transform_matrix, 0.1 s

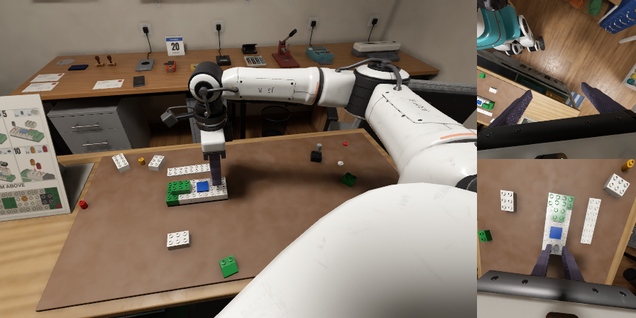R 472 -292 928, 0 0 -100, 83 -56 0, 28. L 332 376 1275, 0 0 -100, 0 100 0, 128. Base. Head -43 43. Camera 131 -57 1372, 54 -50 -68, -68 -73 0
right matrix: 0.560 0.829 0.001 0.472 0.829 -0.560 0.001 -0.292 0.002 0.000 -1.000 0.928; gripper: 0.028
left matrix: -1.000 0.000 0.000 0.332 0.000 1.000 0.000 0.376 0.000 0.000 -1.000 1.275; gripper: 0.128
base: 0.000 0.000 0.000
head: -0.748 0.752

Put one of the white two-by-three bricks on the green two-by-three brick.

right matrix: 0.560 0.829 0.001 0.461 0.829 -0.560 0.001 -0.264 0.002 0.000 -1.000 0.954; gripper: 0.054
